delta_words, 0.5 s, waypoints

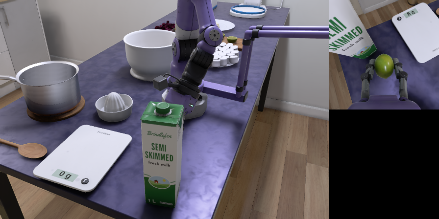R -5 422 549, -44 80 -42, -69 0 72, 42. Camera 509, 0 53 85, 100 0 0

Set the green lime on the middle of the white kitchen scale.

R left 85 up 5 away 19 tipnear 1 cw 21 tipleft 2 close 6
